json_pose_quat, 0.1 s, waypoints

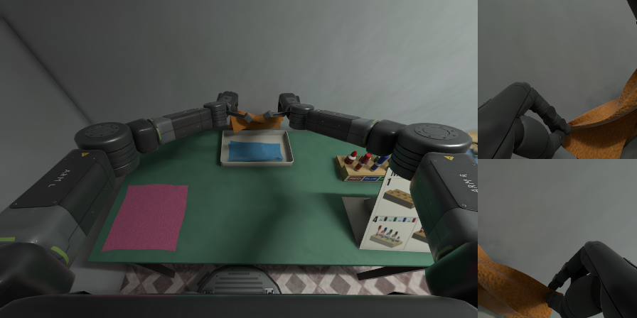R 718 -177 181, 48 0 -88, 88 4 48, 0, tips 15 34 124, 18 49 125, 6 45 63, -10 43 56, -22 42 51. L 719 22 184, 49 -7 -87, -84 23 -49, 0, tips 14 -41 121, 24 -43 123, 6 -53 123, -10 -43 56, -22 -42 51. Base. Head 0 52. Camera 70 -1 678, 61 0 -79, 0 -100 0
{"right": {"position": [0.718, -0.177, 0.181], "rotation": [0.178, 0.671, 0.698, 0.174], "gripper": 0.000, "thumb": [0.015, 0.034, 0.124], "index": [0.018, 0.049, 0.125], "middle": [0.006, 0.045, 0.063], "ring": [-0.010, 0.043, 0.056], "little": [-0.022, 0.042, 0.051]}, "left": {"position": [0.719, 0.022, 0.184], "rotation": [0.175, -0.594, 0.763, -0.183], "gripper": 0.000, "thumb": [0.014, -0.041, 0.121], "index": [0.024, -0.043, 0.123], "middle": [0.006, -0.053, 0.123], "ring": [-0.010, -0.043, 0.056], "little": [-0.022, -0.042, 0.051]}, "base": [0.000, 0.000, 0.000], "head": [0.001, 0.907]}

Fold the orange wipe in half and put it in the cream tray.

{"right": {"position": [0.717, -0.177, 0.181], "rotation": [0.176, 0.672, 0.699, 0.172], "thumb": [0.017, 0.054, 0.117], "index": [0.020, 0.029, 0.115], "little": [-0.021, 0.042, 0.051]}, "left": {"position": [0.720, 0.023, 0.184], "thumb": [0.017, -0.056, 0.115], "index": [0.019, -0.035, 0.119], "middle": [0.005, -0.047, 0.120], "ring": [-0.010, -0.042, 0.056], "little": [-0.021, -0.041, 0.052]}, "base": [0.000, 0.001, 0.001]}
